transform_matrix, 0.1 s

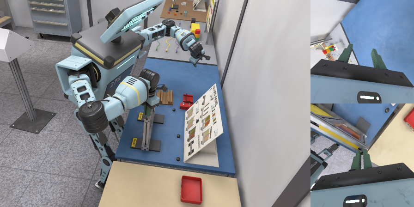R 376 -164 269, 0 -1 -100, 92 -40 0, 8. L 397 561 231, 0 64 -77, -30 -74 -61, 56. Base. Camera 775 -950 1043, -33 71 -63, 88 46 6
right matrix: 0.401 0.916 0.002 0.376 0.916 -0.401 -0.008 -0.164 -0.006 0.005 -1.000 0.269; gripper: 0.008
left matrix: 0.954 -0.300 -0.002 0.397 -0.230 -0.735 0.638 0.561 -0.193 -0.608 -0.770 0.231; gripper: 0.056
base: 0.000 0.000 0.000

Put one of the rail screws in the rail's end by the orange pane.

right matrix: 0.401 0.916 0.003 0.376 0.916 -0.401 -0.007 -0.164 -0.006 0.005 -1.000 0.264; gripper: 0.000
